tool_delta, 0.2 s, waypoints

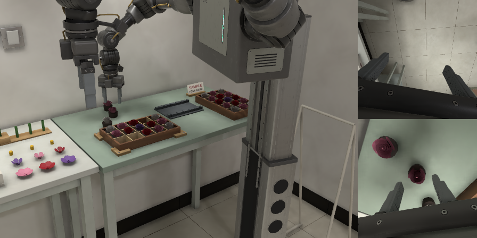R -304 656 1697, 1 100 0, 99 0 -16, 58. L -194 284 786, 0 100 0, 33 0 -95, 110. Base. Camera 738, 0 40 92, 100 -1 0

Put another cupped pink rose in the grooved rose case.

R499499526500500500497 L500500500 B500500500
